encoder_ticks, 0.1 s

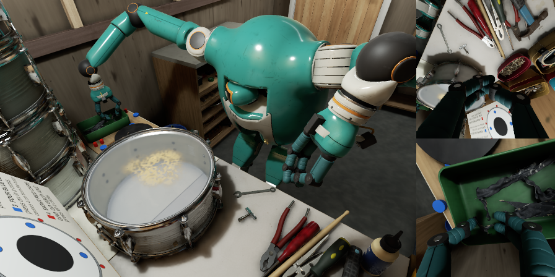R joints 64 111 -75 90 113 -62 6, 354 -608 799, -8 2 -100, 96 -26 -8, 30, tips 0 -24 146, 12 23 146, -12 23 146. L joints 132 114 -89 131 -69 72 88, 410 290 1028, 31 -26 -91, 74 67 6, 0, tips 0 -1 139, 12 7 141, -12 1 145. Torso joints 404. Base. Camera 718 377 1378, -55 -54 -64, -65 75 -7
2776,3314,1198,3067,3339,1342,2119,30,0,-24,146,12,23,146,-12,23,146,3553,3340,1039,3540,1264,2864,3044,0,0,-1,139,12,7,141,-12,1,145,404,0,0,2048

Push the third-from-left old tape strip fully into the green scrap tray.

2776,3320,1198,3073,3339,1351,2114,40,0,-32,146,12,31,146,-12,31,146,3553,3340,1039,3540,1264,2865,3044,0,0,7,142,12,-6,147,-12,-7,148,404,0,0,2048
